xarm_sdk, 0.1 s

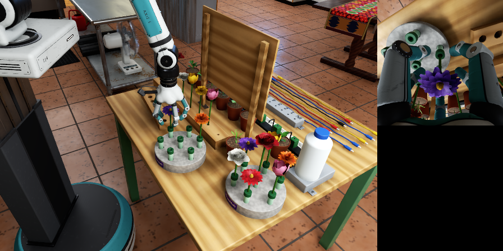R 533 44 937, 0 1 -100, 69 72 1, 64, tips 0 -40 146, 38 -12 147, 24 32 147, -23 32 147, -38 -12 146. Base. Camera 669 -820 1578, -6 79 -61, 100 8 1
arm.set_servo_cartesian([533.0, 44.0, 937.4, 179.5, -0.2, 136.4])
arm.set_gripper_position(343)
arm.move_thumb(0.0, -40.3, 146.5)
arm.move_index(37.8, -12.0, 146.6)
arm.move_middle(23.5, 31.9, 146.7)
arm.move_ring(-23.4, 32.2, 146.6)
arm.move_little(-37.7, -12.1, 146.4)
base.move(0.0, 0.0, 0.0)

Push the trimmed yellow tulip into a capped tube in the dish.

arm.set_servo_cartesian([533.0, 43.8, 944.5, 179.5, -0.2, 136.4])
arm.set_gripper_position(428)
arm.move_thumb(0.0, -47.8, 146.4)
arm.move_index(45.8, -15.0, 146.5)
arm.move_middle(27.7, 38.4, 146.7)
arm.move_ring(-28.5, 38.4, 146.5)
arm.move_little(-45.7, -14.3, 146.3)
